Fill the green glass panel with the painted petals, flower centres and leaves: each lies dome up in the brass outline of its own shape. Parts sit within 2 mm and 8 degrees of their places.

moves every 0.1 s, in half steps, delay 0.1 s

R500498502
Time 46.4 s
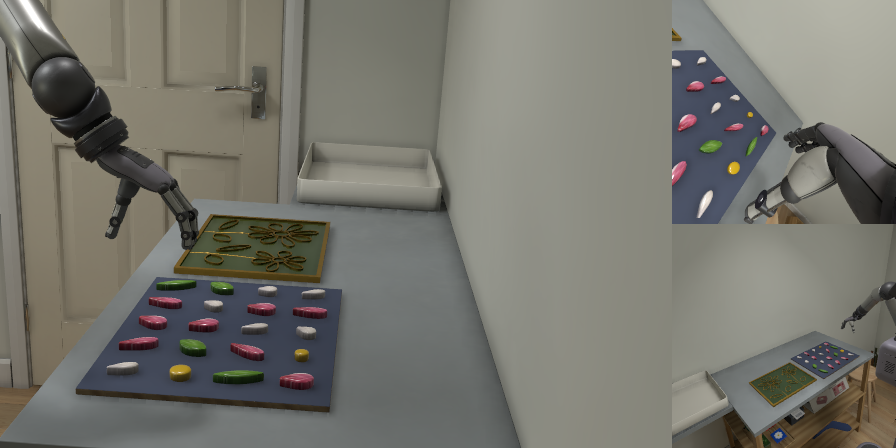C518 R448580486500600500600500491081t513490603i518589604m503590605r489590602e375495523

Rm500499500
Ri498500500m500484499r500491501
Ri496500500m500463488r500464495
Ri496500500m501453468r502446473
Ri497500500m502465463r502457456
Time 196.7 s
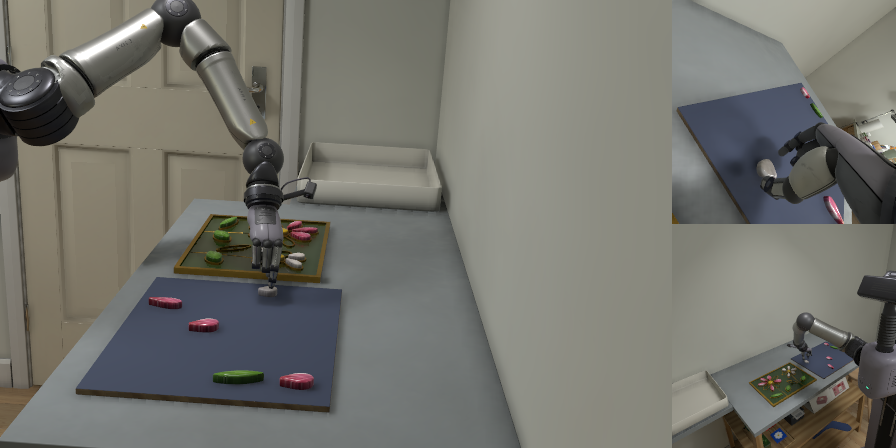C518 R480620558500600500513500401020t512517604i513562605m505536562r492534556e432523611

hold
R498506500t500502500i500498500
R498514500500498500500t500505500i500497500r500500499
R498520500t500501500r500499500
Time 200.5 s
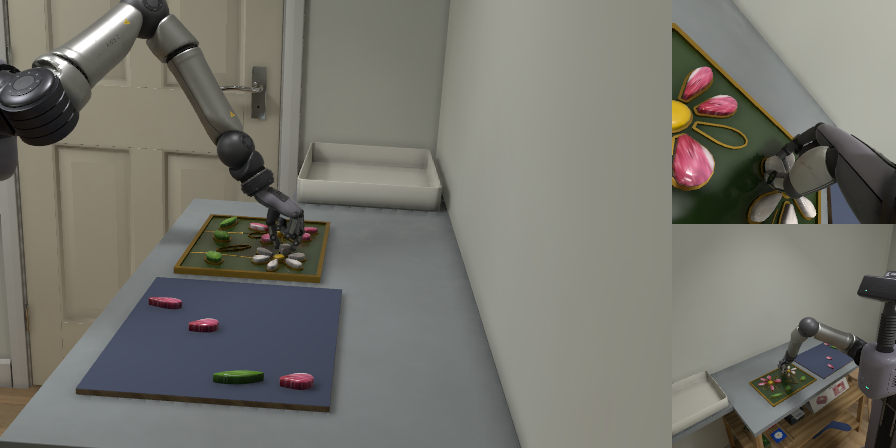C518 R484623609500600500597500478009t513525604i513554605m505537553r492536547e415521623

R498506500
R498506500
R496506500
Rt501508498i501492498
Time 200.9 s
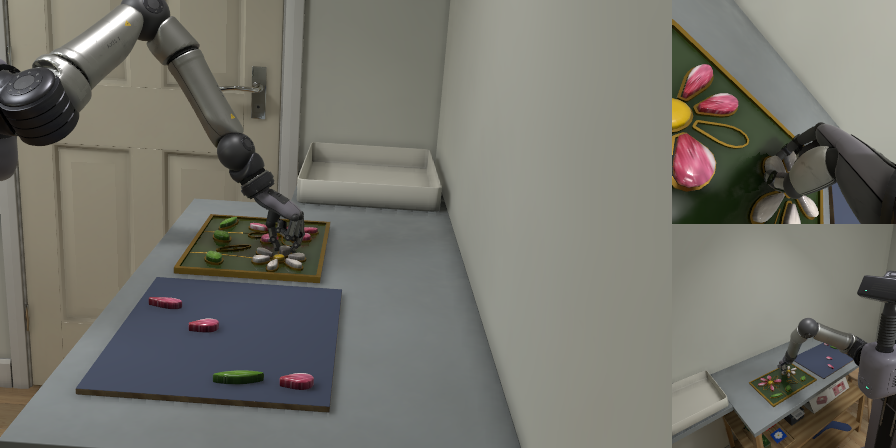C518 R484624609500600500597500477009t513525604i513554605m505537553r492536547e415522624

Rt500503499i500497499
R498498500t500499500i500501500
Rt500498500i500502500
Rt500498500i500502500
hold
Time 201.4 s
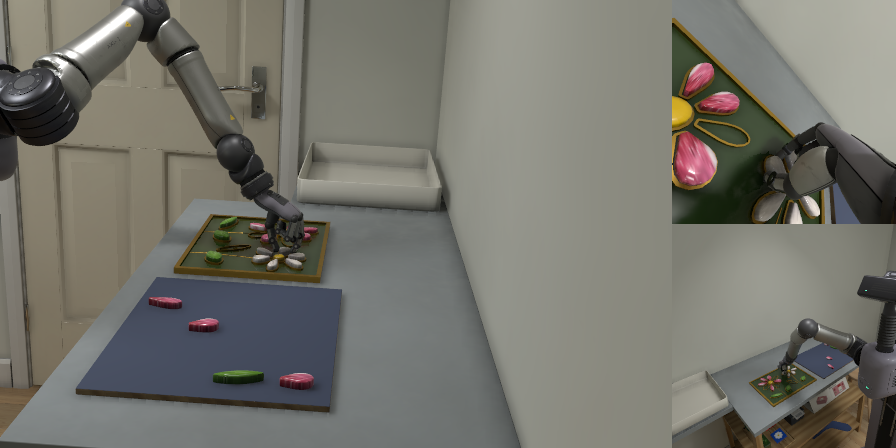C518 R483625609500600500597500477011t513523604i513556605m505537553r492536547e415523624

Rt500499500
Rt500498500i500501500m500499504r500499504
R498496500i500501500m500499506r500498506
R498484500i500501500m500500507r500499507
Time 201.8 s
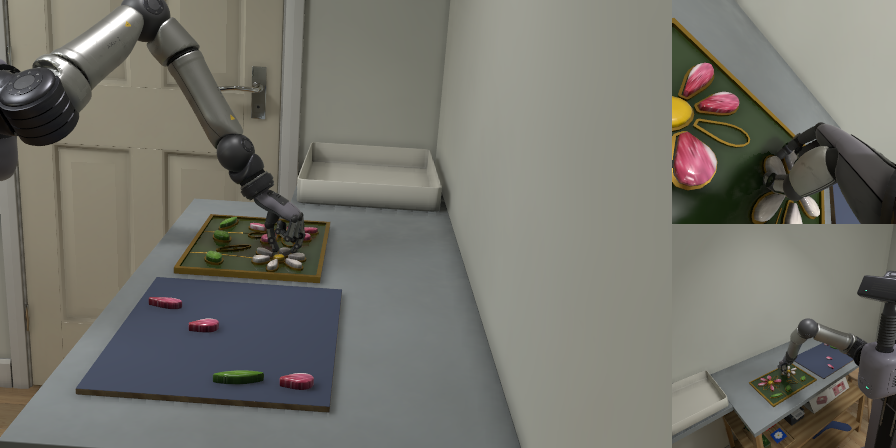C518 R483625609500600500597500477013t513522604i513558605m505537554r492535547e415523624

R498470498m500500505
R497462488500504500500t500499500m500500502r500500503
R497462473500508500500t500498500i499501500m500500502
R494470447500514500500
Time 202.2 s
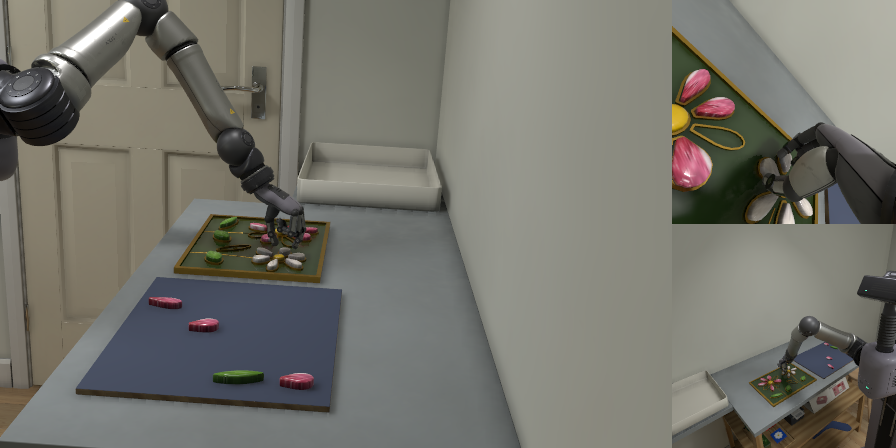C518 R483621608500600500597500476015t512520604i513559605m505536561r492534554e414519622

R493476421500522500500i500501500
R490486390500530500500
R491490368500536500500
R489496352500540500500e544500469
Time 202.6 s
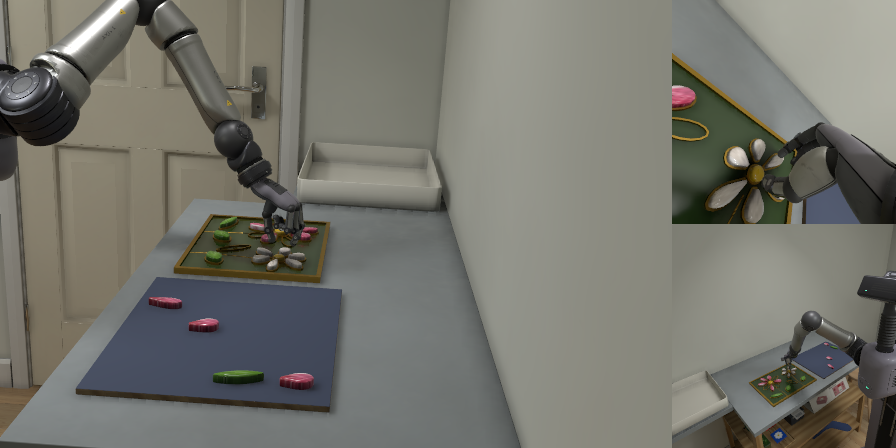C518 R483617596500600500594500465017t512519604i513560605m505536562r492534555e416515617

R487498346500542500500e551504461
R488498344498544500500e556504452
R488498344498544500500
R488498342498544498500
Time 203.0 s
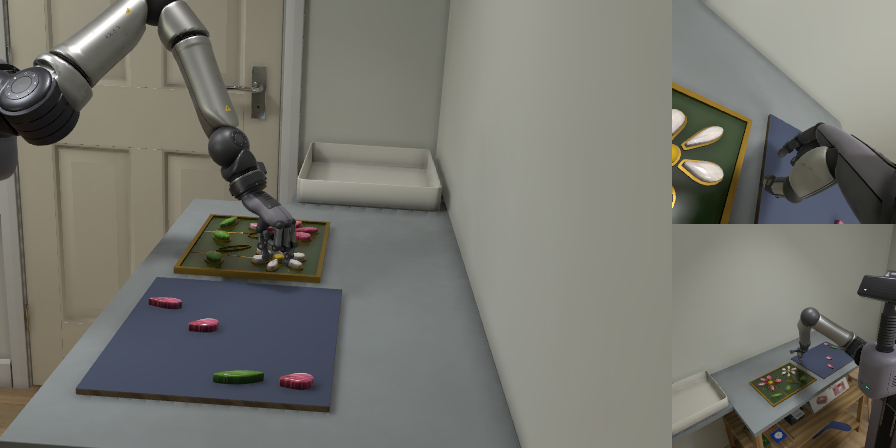C518 R481616569499600501582501443017t512519604i513560605m505536562r492534555e424515610

R488498342500544498500
R488498344498544500500
R488498344498542500500
R488498344498542500500
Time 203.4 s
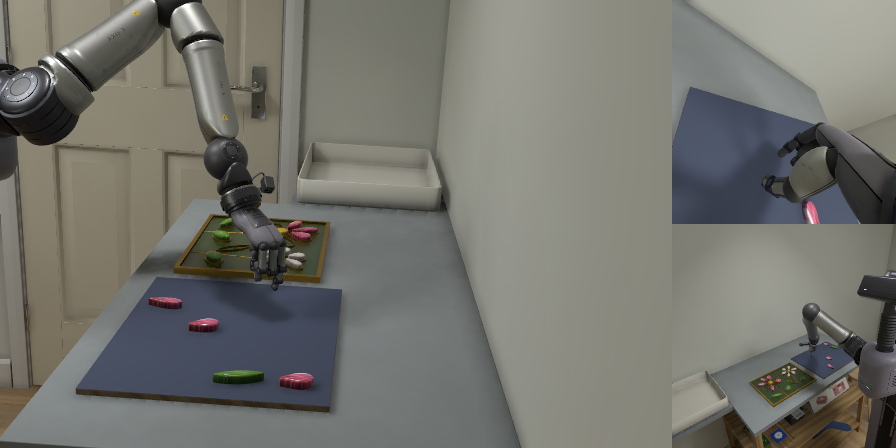C518 R479616542500600501564501423017t512519604i513560605m505536562r492534555e435514595

R488498344500542500500
R487500346500544500500
R487500348498544500500
R488504356498540500500
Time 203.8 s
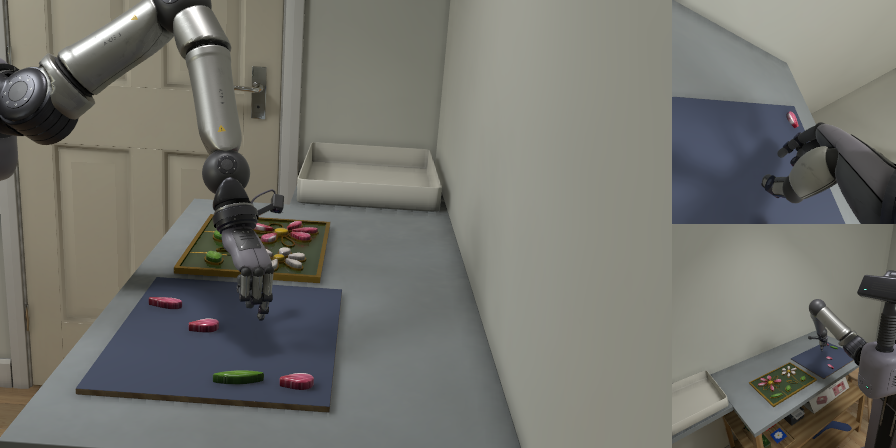C518 R478616514500600501542501409017t512519604i513560605m505536562r492534555e441515575

R491508370498536500500
R492512396498528500500
R494514425498522500500
R497514457
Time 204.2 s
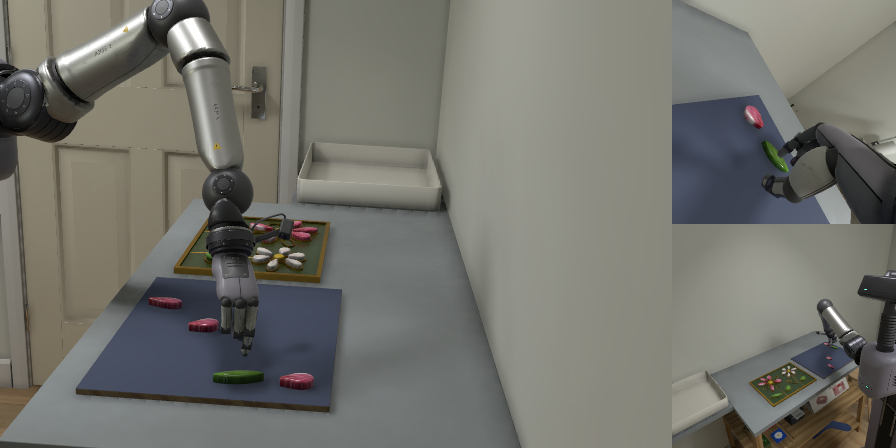C518 R476618490500600501521501402017t512519604i513560605m505536562r492534555e443520558

R498510480498506498500
R499506494
hold
hold
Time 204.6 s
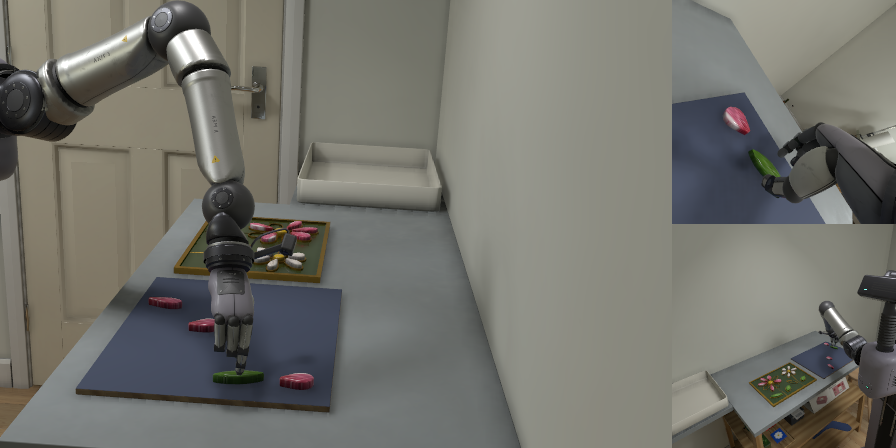C518 R476620484500600500515500401017t512519604i513560605m505536562r492534555e444524554

hold
hold
hold
R500498504
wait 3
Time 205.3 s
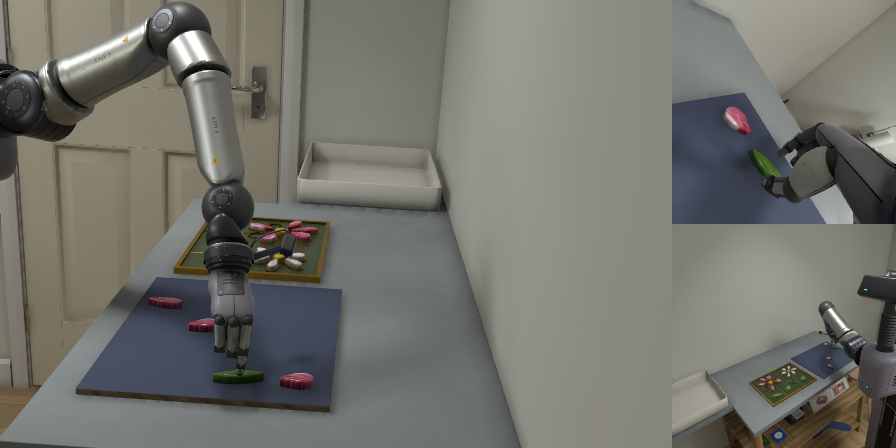C518 R476620485500600500515500401017t512519604i513560605m505536562r492534555e444524554

R498506502500502500500t500502500i499498500
R498514502t500503500i500496500
R498520502t500501500i500498500
R498516502t501503500i501496500
R498512502t500500501i500501500
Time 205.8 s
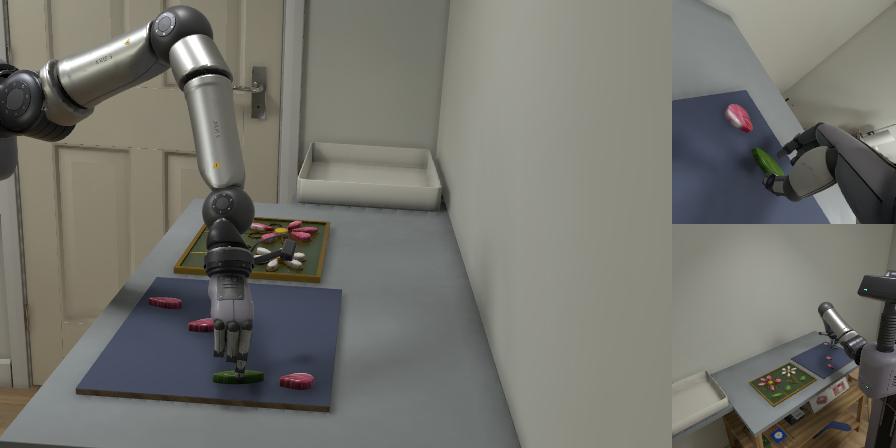C518 R476623485500600500514500401014t512521604i513557605m505536562r492534555e445526554

R498508502t500502500i500497500
Rt500504500i500496500
Rt500505500
Ri500495500
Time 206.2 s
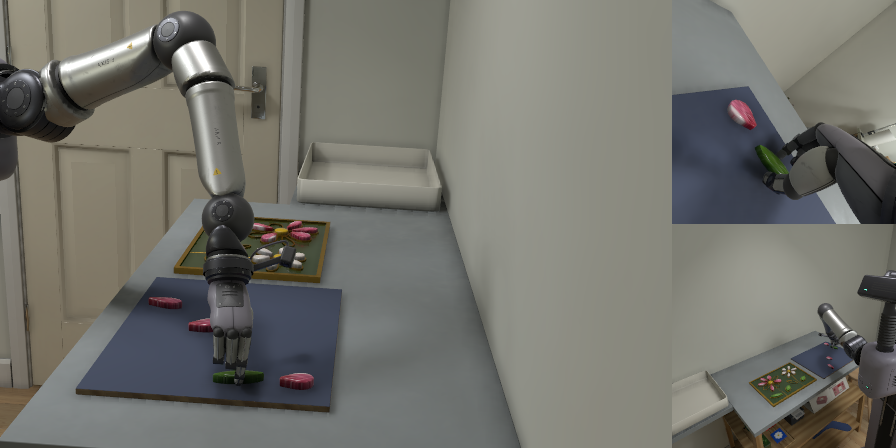C518 R475625485500600500514500401011t513523604i513555605m505536562r492534555e446527554

hold
Rt500503499i500496499
R500498502t501508497i501492497m500500498r500500498
Rt501511496i502489496m500500497
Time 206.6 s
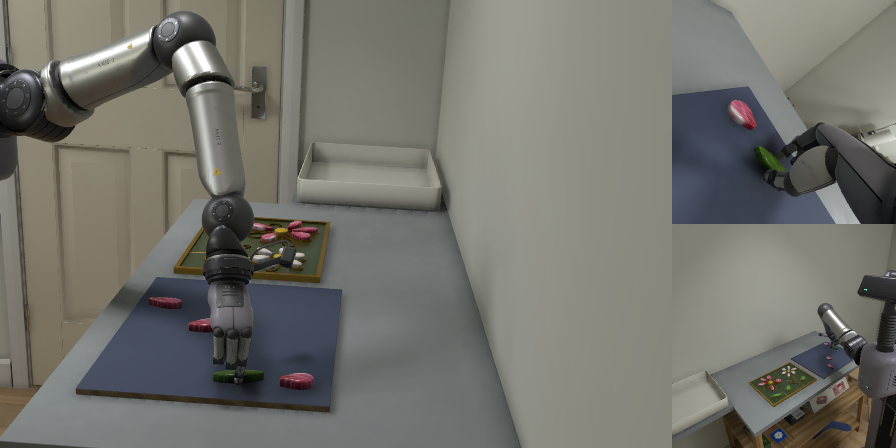C518 R475625485500600500514500401007t513525605i513552606m505536562r492534555e446527554

R500496502r500500498
R498482504t501511497m500500497r500500498
R497468508r500500498
R495460524500498500500m500500497r500500498
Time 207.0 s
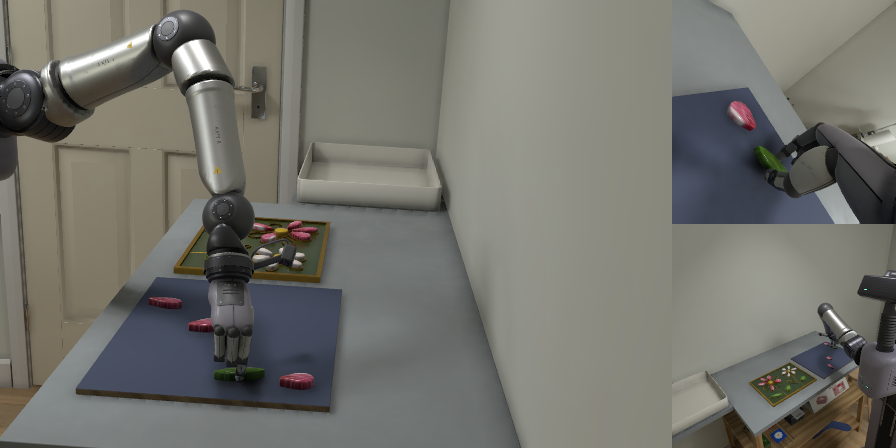C518 R476623485500600500515500401006t513526604i513552605m505536558r492534552e446527554

R493462545500496500500
R489470577500494502500m500500497r500500498
R486478605500492502500
R483488631500490500500
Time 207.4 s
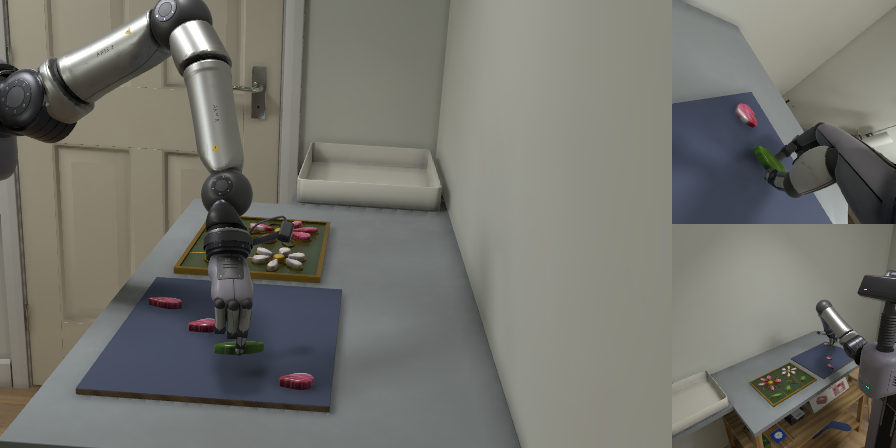C518 R474617494500600500517500401006t513526604i513552605m505537555r492534550e444521560

R479494647500488500500m500501498r500501498
R478498655500488500500
R478500659502488500500
R478500659502488500500
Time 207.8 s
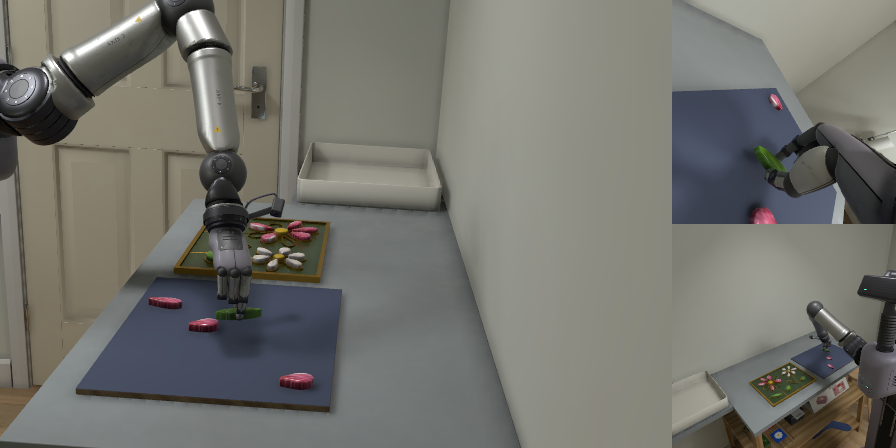C518 R471616519501600499524499403006t513526604i513552605m505537553r492535548e441517582

R476500658502486502500r500501499
R476498656500486502500e427492606
R478498657502488500500e419492595
R480498657502488500500e412492585
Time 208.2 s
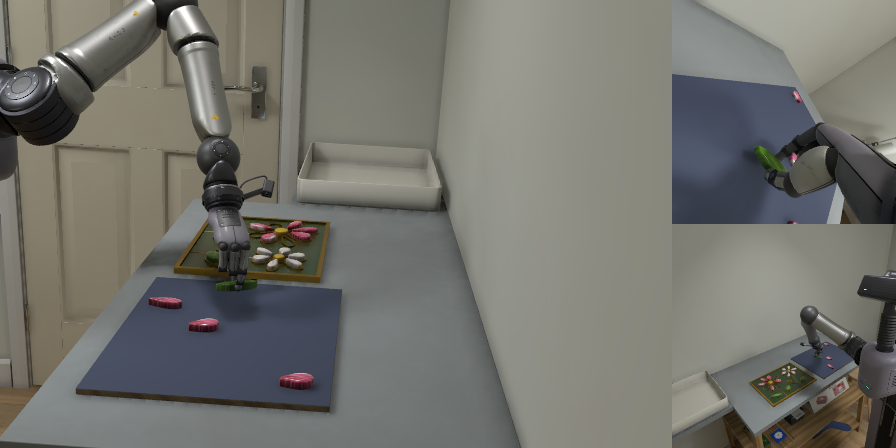C518 R467617546500600499532499405006t513526604i513552605m505538553r492536547e431516604

R480498657502488500500e409494574
R480498659502488500500e408496562
R478498659502488500500e410498552
R480498659502488500500e415500543
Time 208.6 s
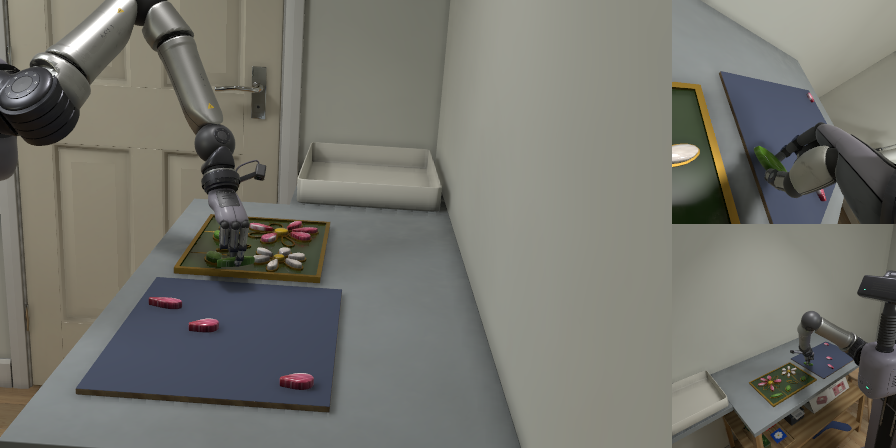C518 R464617573500600499538499408006t513526604i513552605m505538553r492536547e415515619

R480498657502488500500e423504536
R481502647502488500500e438508529
R483506633502490500500e453514525
R486514607502492500500e469520521
